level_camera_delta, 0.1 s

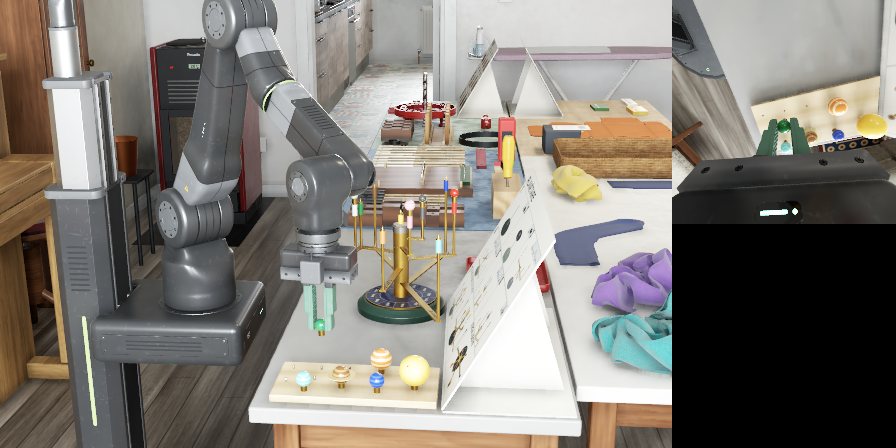R -37 563 1380, 0 100 0, 96 0 -29, 17. Camera 1435, -1 28 96, 100 2 0

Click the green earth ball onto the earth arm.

R504454521500500500483
